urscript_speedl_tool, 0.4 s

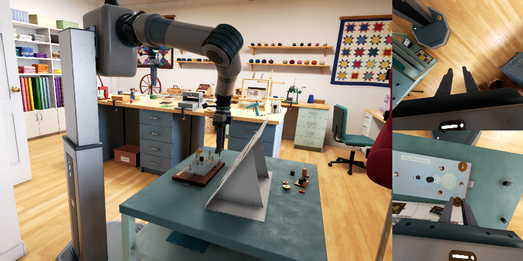R 127 349 1092, 0 100 0, 40 0 92, 25. L -289 103 1714, 0 100 0, -46 0 89, 31. Base. Camera 442, 1 24 97, 100 -4 0

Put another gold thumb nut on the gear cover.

speedl(in_tool([0.000, 0.000, 0.014, 0.00, 0.00, 0.00]), a=5) # right
rq_move(255) # right
speedl(in_tool([0.000, 0.000, 0.000, 0.00, 0.00, 0.00]), a=5) # left
rq_move(194) # left
set_base([0.000, 0.000, 0.000])
